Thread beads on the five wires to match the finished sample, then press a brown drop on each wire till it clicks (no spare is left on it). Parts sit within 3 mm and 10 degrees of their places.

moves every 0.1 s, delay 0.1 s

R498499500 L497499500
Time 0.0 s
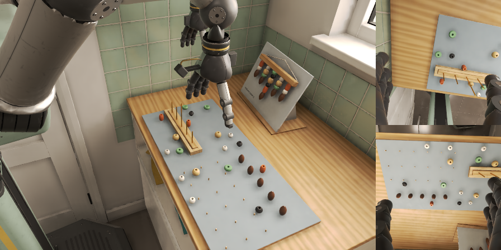C538 R516602399499600501450499587126t500425645i523574647m500574647r477574647e470515339 L511612510500600500549500413126t500576645i523426647m500426647r477426647e433542491

L494499495499501501500
L488499487497502503500
L480497477496503505500e495488497
L474494467494504508500e493484494
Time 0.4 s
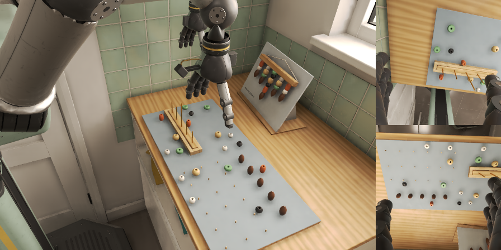C538 R516602399499600501450499587126t500425645i523574647m500574647r477574647e470515339 L508612506497600497547499412126t500576645i523426647m500426647r477426647e433540490

L470491461493505508500e494484493
L471488460493505508500e492482492
L472486461494506507500e490481490
L473484461494506506500
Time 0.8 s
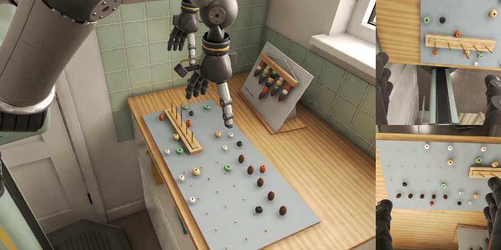C538 R516602399499600501450499587126t500425645i523574647m500574647r477574647e470515339 L496608489485598489541496409126t500576645i523426647m500426647r477426647e428532489

L474482461494507505500
L475480462495507505500
L476479462495508504500
L477479462496508503500e488482488
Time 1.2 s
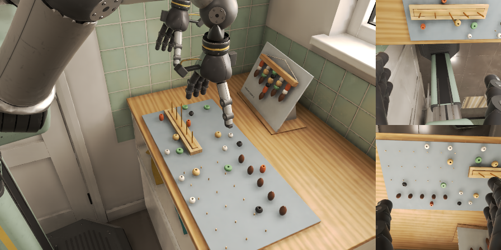C538 R516602399499600500450499587126t500425645i523574647m500574647r477574647e470515339 L485600472476596484531492405126t500576645i523426647m500426647r477426647e423523486

L477477461496509502500e487482487
L477476461496510501500
L477476462497510500500
L477476462497510500500
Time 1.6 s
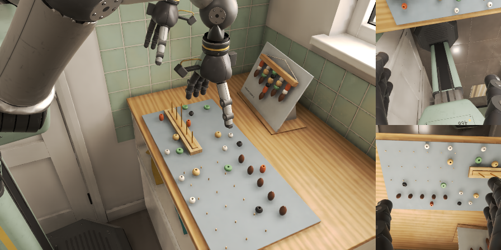C538 R516602399499600501450499587126t500425645i523574647m500574647r477574647e470515340 L477591457472595483520489403126t500576645i523426647m500426647r477426647e416515481

L478477462497510499500
L478476462497511498500
L477476462498511498500
L476477462498512498500
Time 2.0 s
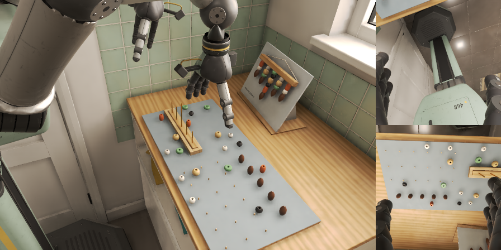C538 R516602399499600501450499587126t500425645i523574647m500574647r477574647e470515340 L467580438472595485501485401126t500576645i523426647m500426647r477426647e410509476

L476477462498512497500
L476478461498512496500e488492483
L475479462498513496500e488493482
L474479462498513496500e487492482
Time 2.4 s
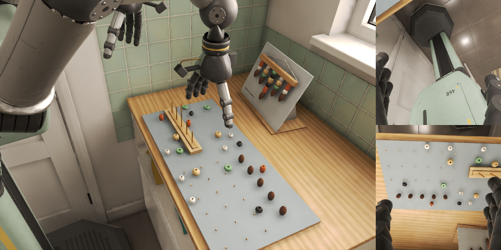C538 R516602399499600500450499587126t500425645i523574647m500574647r477574647e470515340 L456571421474596488482483403126t500576645i523426647m500426647r477426647e403504469

L473480462499513496500
L472482462499513495500
L474485467499512496500
L480488476498509497500
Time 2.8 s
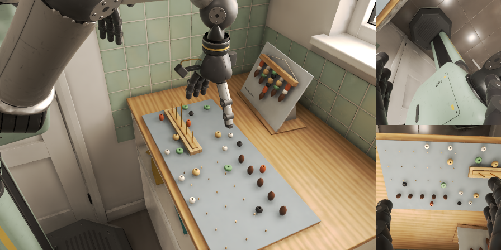C538 R516602399499600501450499587126t500425645i523574647m500574647r477574647e470515340 L447563407478597492465484408126t500576645i523426647m500426647r477426647e396500462

L487493486498506498500
L494497496
hold
hold
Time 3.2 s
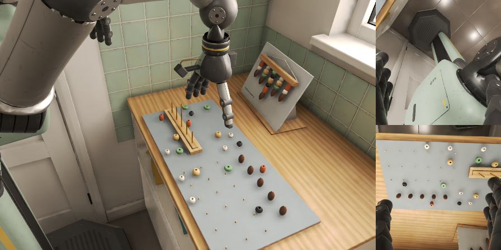C538 R516602399499600501450499587126t500425645i523574647m500574647r477574647e470515340 L441560400480598492455484412126t500576645i523426647m500426647r477426647e393499460

hold
hold
hold
L497499500
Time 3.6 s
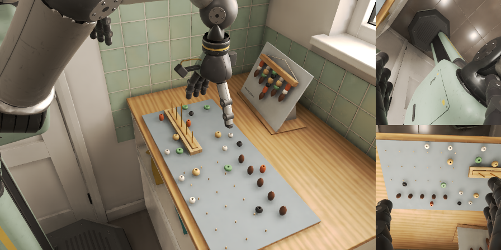C538 R516602399499600501450499587126t500425645i523574647m500574647r477574647e470515340 L441560400480598492456483412126t500576645i523426647m500426647r477426647e393499460

L497499501
L497499501
hold
hold
hold
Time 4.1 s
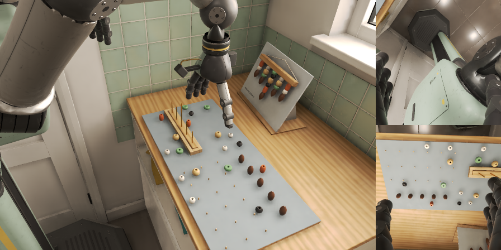C538 R516602399499600501450499587126t500425645i523574647m500574647r477574647e470515340 L441560400480598492456483412126t500576645i523426647m500426647r477426647e393499460

B500500508
B500500523
B500500540
B500500553
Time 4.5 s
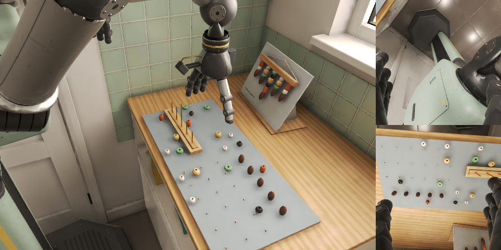C538 R517602405499600501447499585126t500425645i523574647m500574647r477574647e472515343 L441560402480598491460484410126t500576645i523426647m500426647r477426647e391499461

L498499502500500500500 B500500561
B500500565
B500500564
B500500556
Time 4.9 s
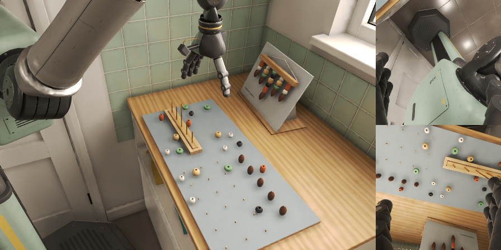C538 R515602433499600500432499573126t500425645i523574647m500574647r477574647e482515362 L441560416482598488477484404126t500576645i523426647m500426647r477426647e382499463

B500500544
L498500499 B500500529
hold
hold
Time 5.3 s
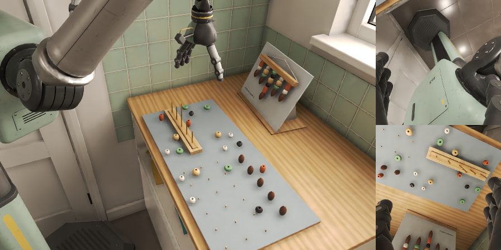C538 R511602449499600500424499565126t500425645i523574647m500574647r477574647e487515377 L440560424484598486488484402126t500576645i523426647m500426647r477426647e374499464

R499499499
hold
hold
hold
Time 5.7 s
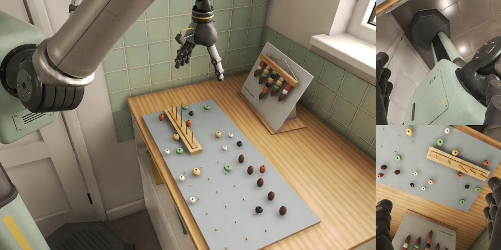C538 R511602449499600500424499565126t500425645i523574647m500574647r477574647e488515377 L440560423484598486488484402126t500576645i523426647m500426647r477426647e374499464

Ri500503499r500503499
Ri500511495r500511495
Ri500517491r500517491
Ri500521487r500521487
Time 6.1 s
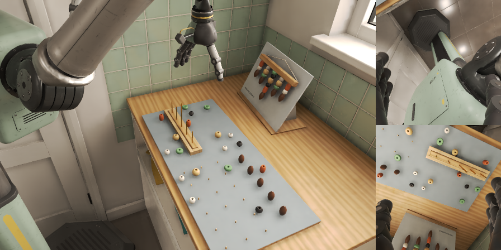C538 R511602449499600500424499565126t500425645i523580644m500574647r477580644e487515378 L440560424484598486488484402126t500576645i523426647m500426647r477426647e374499464

Ri500517489r500517489
Ri500511492r500511492
Ri500507494r500507494
hold
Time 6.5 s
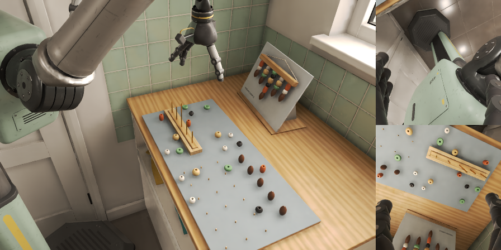C538 R511602449499600500424499565126t500424645i523599632m500574647r477599632e487515377 L440560424484598486488484402126t500576645i523426647m500426647r477426647e374499464

hold
R497501498t500504500m500496500
R494505497500499500500t500507500m500493500
R490509496500498500500t500510500m500490500
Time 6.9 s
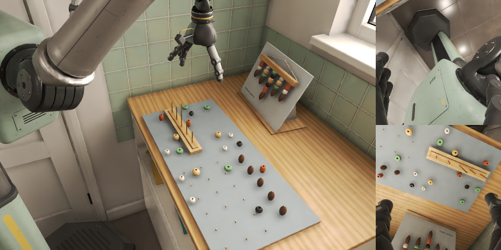C538 R511602449499600500424499565126t500425645i523602629m500573647r477602629e488516377 L440560424484598486488484402126t500576645i523426647m500426647r477426647e374499464

R486513494500498500500t500511500m500490500
R482518492501497500500t500509500m500490500
R480522491501497500500t500508499m500490499
R478523490500497500500t500506499m500489499
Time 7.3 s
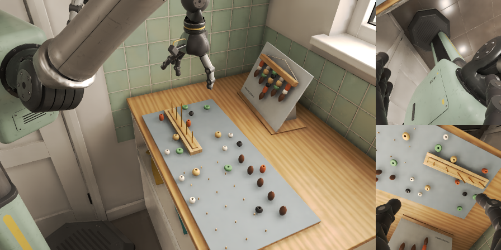C538 R505610446499600501421499562102t500438646i523602629m500559647r477602629e490518374 L440560424484598486488484402126t500576645i523426647m500426647r477426647e374499464

R477523491500497501500t500506500m500489500
R477524491501497501500t500507500m500489500
R478524491501497500500t500508500m500489500
R478524490500498500500t500509500m500489500
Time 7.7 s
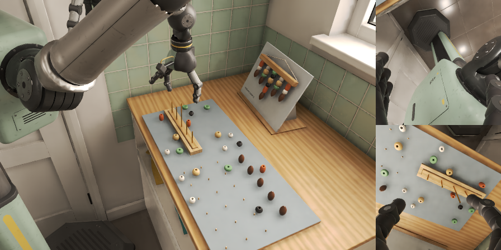C538 R495621442498600501419498558082t500445645i523602629m500545646r477602629e493522370 L440560424484598486488484402126t500576645i523426647m500426647r477426647e374499464

R477524490500497501500t500509500m500488500
R479522490501497501500t500509500m500488500
R482519492501497500500t500509500m500489500
R485516493500498500500t500509500m500495500
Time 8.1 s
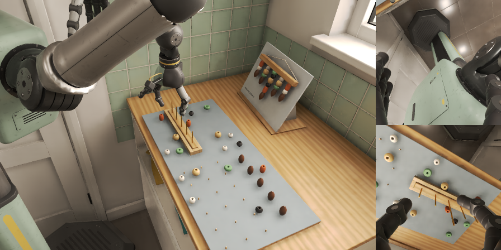C538 R488630438497600502417497555062t500453645i523602629m500533647r477602629e496526369 L440560424484598486488484402126t500576645i523426647m500426647r477426647e374499464

R488512495500498501500t500509500m500496500
R492506498t500510500
Rt500511499
R498499499t500504499i500500501m500494499r500500501
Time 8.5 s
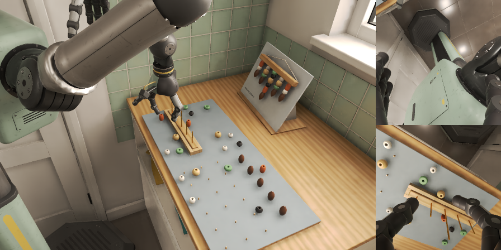C538 R483635436497600502415496553046t500463645i523602629m500527646r477602629e497528370 L440560424484598486488484402126t500576645i523426647m500426647r477426647e374499464

Rt500513496i500497503m500479493r500497503
Rt500502500i500500501m500501500r500500501
Rt500503500m500500501
Ri500501499m500511503r500501499
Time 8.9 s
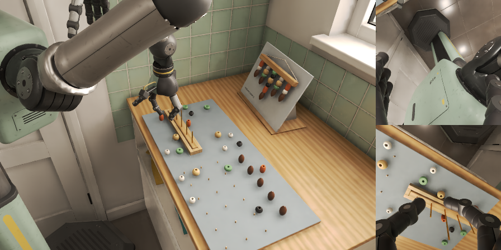C538 R483635436497600502415496553027t500473644i523602630m500518644r477602630e497528370 L440560424484598486488484402126t500576645i523426647m500426647r477426647e374499464

R498499500t500500501i500501499r500501499
hold
hold
R498500500t500499500m500502500
R498508500t500498500m500503500
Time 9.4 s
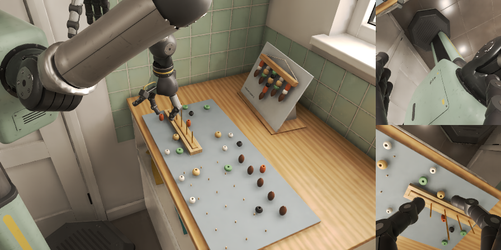C538 R483635436497600502415496553035t500472645i523601630m500525646r477601630e497528370 L440560424484598486488484402126t500576645i523426647m500426647r477426647e374499464

R498518499
R498532498
R498542497e516522517
R498546496e517526519
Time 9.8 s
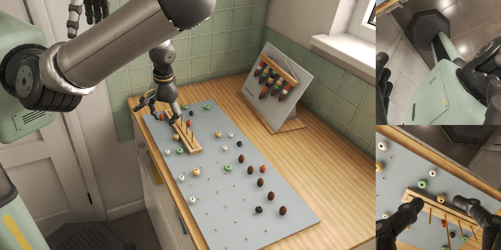C538 R482641436497600502415496553039t500471645i523601630m500528646r477601630e500531374 L439560424484598486488484402126t500576645i523426647m500426647r477426647e374499464

R498545496e515526519
R498537497
R498526498
R498512499
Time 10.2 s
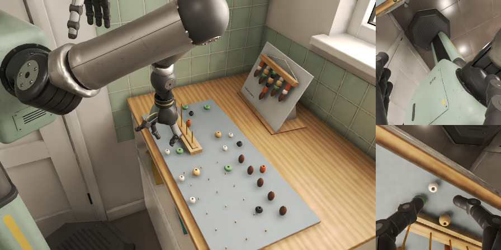C538 R482663434497600501416497553040t500470645i523601630m500528646r477601630e506541382 L440560424484598486488484402126t500576645i523426647m500426647r477426647e374499464

hold
hold
R499499499
R499501499t500501500i500501499m500499500r500501499
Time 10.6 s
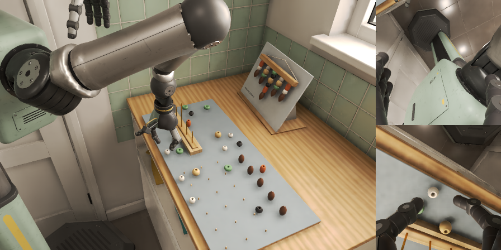C538 R482666434497600502416497553040t500470645i523601630m500528646r477601630e507543383 L440560424484598486488484402126t500576645i523426647m500426647r477426647e374499464

R501508498t500505500m500496500
R502516497t500508500m500492500
R501517498t500511500m500490500
R500513500t500512500m500489500
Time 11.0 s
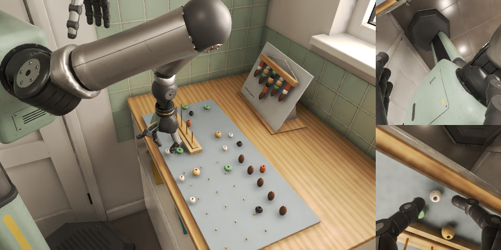C538 R483670433497600501416497553033t500474645i523601631m500525646r477601631e508546384 L440560424484598486488484402126t500576645i523426647m500426647r477426647e374499464

R499507500t500501500m500499500
Rt500504499i500501499m500494498r500501499
Rt500508497i500497502m500489496r500497502
R498500500t500509497i500494505m500487496r500494505
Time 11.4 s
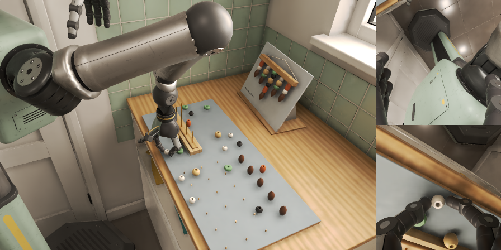C538 R483674433497600502416497553018t500481645i523601631m500517646r477600631e509548386 L440560424484598486488484402126t500576645i523426647m500426647r477426647e374499464

R498496500i500493505r500493505
R498491500i500495504r500495504
R498485500i500496503r500496503
R499481500500498500500
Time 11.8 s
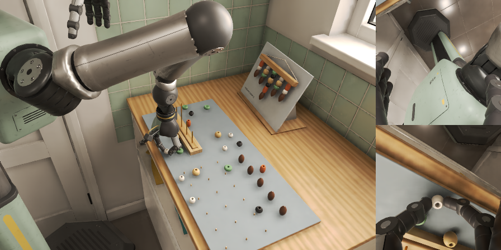C538 R483672433497600502416497553013t500483644i523591639m500514645r477591639e509547385 L440560424484598486488484402126t500576645i523426647m500426647r477426647e374499464

R501480502500492500500m500490496
R502481504500486500500
R505481508500483499500
R508481513500482499500
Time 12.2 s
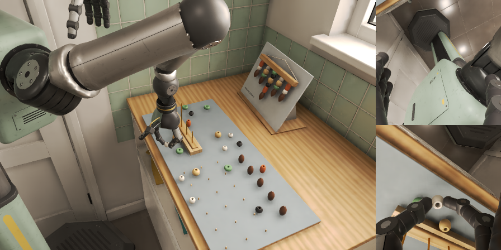C538 R484665434497600502411496546013t500483644i523590640m500514645r477590640e507542382 L439560424484598486488484402126t500576645i523426647m500426647r477426647e374499464

R511482517499482500500
R512483519499482500500
R513484520500482500500
R513484520500482500500e499498507
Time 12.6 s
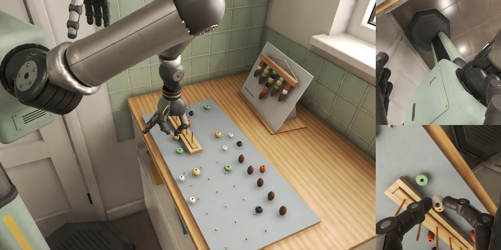C538 R489657440497600500402497517013t500483644i523590640m500514645r477590640e504536384 L440560424484598486488484402126t500576645i523426647m500426647r477426647e374499464

R513485520500482500500e502504506
R513487519500482500500e500500509
R511489516500482499500e497496512
R509490514500482499500e499499510
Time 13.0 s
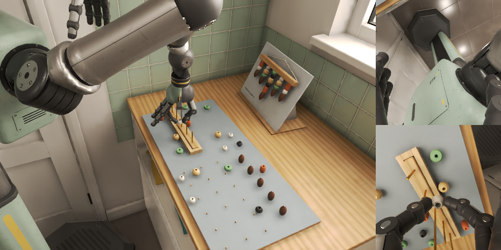C538 R495651449496600500401496490013t500483644i523590640m500514645r477590640e503535388 L440560424484598486488484402126t500576645i523426647m500426647r477426647e374499464

R506492511500482500500e502504506
R504494507500484500500e501503505
R502497503500490500500
hold
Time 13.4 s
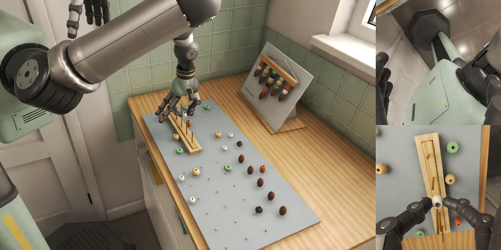C538 R499648454496600499407496464013t500483644i523590640m500514645r477590640e503535391 L440560424484598486488484402126t500576645i523426647m500426647r477426647e374499464

hold
R498499500
R498500500
R501504497
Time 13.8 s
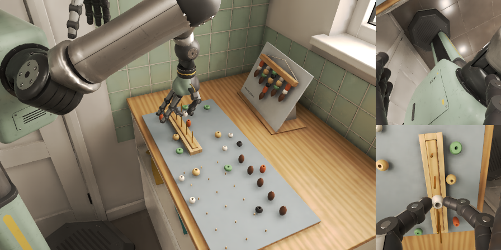C538 R499647454497600499408496461013t500483644i523590640m500514645r477590640e503535391 L440560424484598486488484402126t500576645i523426647m500426647r477426647e374499464

R503508495
R502506496
R500502499
R498503500
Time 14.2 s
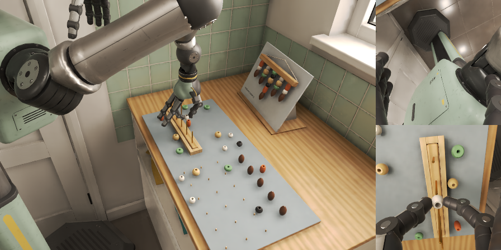C538 R501650453496600499408496461013t500483644i523590640m500514645r477590640e504537391 L440560424484598486488484402126t500576645i523426647m500426647r477426647e374499464

R498507500
R498508500
R499509500
R499517500
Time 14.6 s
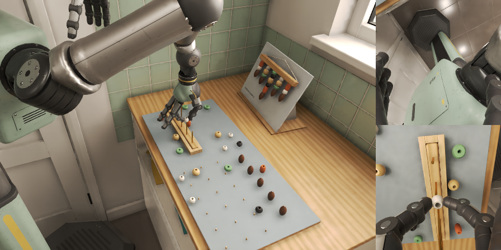C538 R500653453497600499408496461013t500483644i523590640m500514645r477590640e504538392 L440560424484598486488484402126t500576645i523426647m500426647r477426647e374499464

R498526500
R498530500
R499527500
R498516500
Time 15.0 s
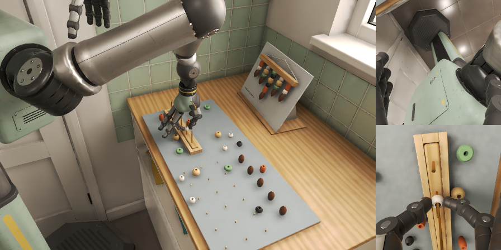C538 R501665453496600498408496461012t500483644i523590640m500514645r477590640e506543396 L440560424484598486488484402126t500576645i523426647m500426647r477426647e374499464

R498505500
hold
hold
Rt500505498i500499500m500492497r500499500
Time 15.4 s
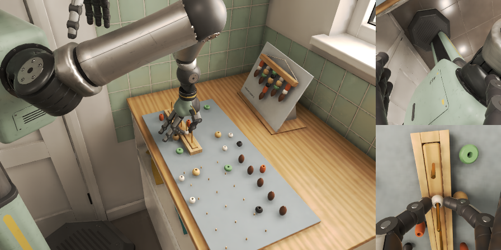C538 R501667453497600499408496461012t500483644i523590640m500513645r477590640e507546397 L440560424484598486488484402126t500576645i523426647m500426647r477426647e374499464

R498500500t500502499i500499500m500497499r500499500
R498501500t500499500i500501500m500501500r500501500
Ri500499501r500499501
R499500500t500499500m500501500
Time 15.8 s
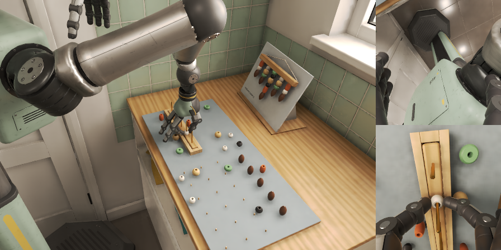C538 R500668453497600499408496461015t500482644i523589640m500514645r477589640e507546398 L440560424484598486488484402126t500576645i523426647m500426647r477426647e374499464

R499500500i500499501m500501500r500499501
R499499500t500497500i500501499m500503500r500501499
R499496499t500492500i500506496m500508500r500506496
R499490493500501500500t500489500i500509493m500512501r500509493
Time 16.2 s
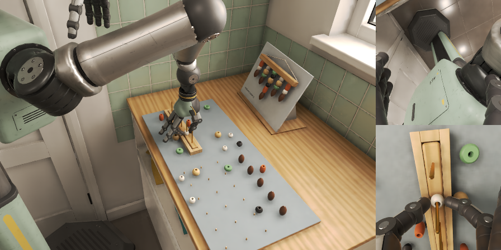C538 R500668453497600499408496461017t500481644i523588640m500516645r477588640e507546398 L440560424484598486488484402126t500576645i523426647m500426647r477426647e374499464

R501486485500502500500t500488500i500508494m500513501r500508494
R504488470500504499500
R507493456500505499500i500510492r500510492e504503452
R508497448500505500500m500503500
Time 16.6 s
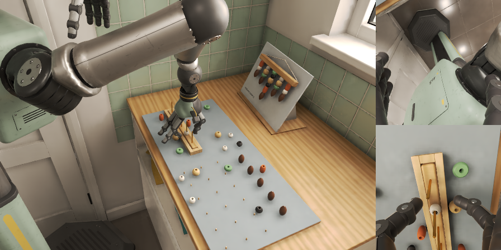C538 R502664443497600499406497465043t500468644i523593637m500529646r477593637e507543389 L439560424484598486488484402126t500576645i523426647m500426647r477426647e374499464

R508500446500506500500i500508493r500508493
R508502447500506500500i500504496r500504496
R508503450499505500500
R505503460499504500500
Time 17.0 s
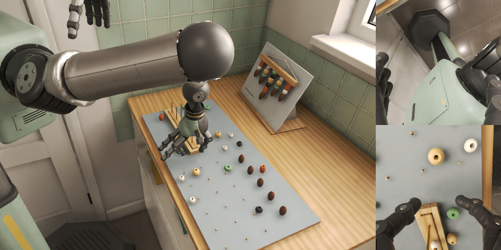C538 R506664420496600500404497473047t500467644i523601630m500531646r477601630e507549362 L440560424484598486488484402126t500576645i523426647m500426647r477426647e374499464

R503502471499503500500
R502501485499502499500
hold
hold
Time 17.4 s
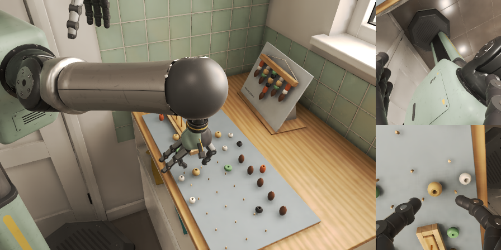C538 R507665410496600500403497477047t500467644i523602629m500531646r477602629e503556347 L440560424484598486488484402126t500576645i523426647m500426647r477426647e374499465

hold
R500508498t500501500m500499500
R501518496t500504500m500495500
R501518497t500508500m500492500
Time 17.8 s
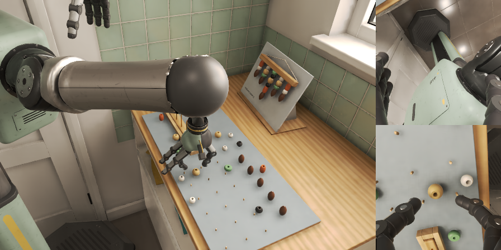C538 R507667410497600499403497477047t500467644i523602629m500531646r477602629e504556348 L439560424484598486488484402126t500576645i523426647m500426647r477426647e374499464

R500513499t500511500m500489500
R499507501t500511500m500489500
R498502500m500493500
Rt500503500i500499501m500495499r500499501
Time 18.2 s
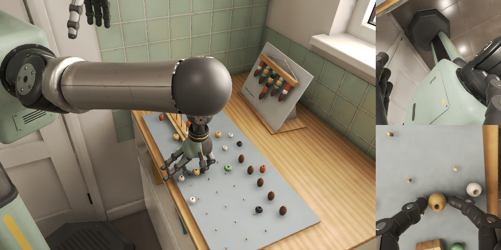C538 R508674409497600499403497477024t500478644i523602629m500520646r477602629e505558350 L440560424484598486488484402126t500576645i523426647m500426647r477426647e374499464

Rt500500501i500501500m500499500r500501500
R499495500t500502500i500499501m500496499r500500501
R499490500t500505498i500495504m500491497r500495504
R498485500t500509497i500493506m500487496r500493506
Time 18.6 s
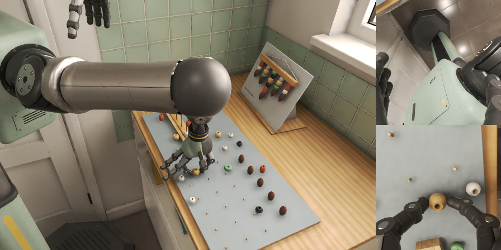C538 R508672409497600499403497477021t500479645i523601630m500518646r477602629e505558350 L440560424484598486488484402126t500576645i523426647m500426647r477426647e374499464

R498480501i500494505m500489496r500494505e496499492
R497475510500499500500i500496503m500489496r500494505
R494473521500497500500i500496503m500489496r500494505
R492473535499496500500t500508497r500493505
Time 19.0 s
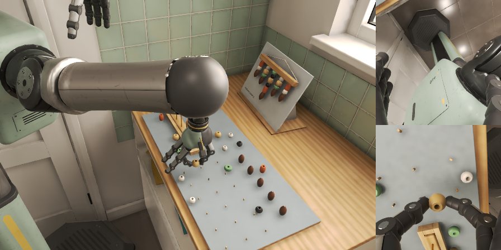C538 R507663412497600500403497476019t500480645i523592638m500516646r477595636e503556348 L440560423484598486488484402126t500576645i523426647m500426647r477426647e374499464

R490476546499495500500i500497502
R489479551500494500500 L498500501
R488481551501494500500
R488482550501494500500
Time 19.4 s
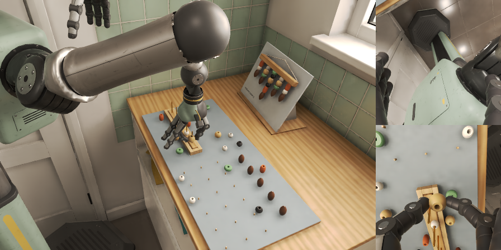C538 R505655429497600498405497469019t500480644i523589640m500516646r477586642e505542367 L440560424484598486488484402126t500576645i523426647m500426647r477426647e374499464

R488483548501494501500i500498501
R490486540500495501500
R493491528500497500500
R496495515i500497501
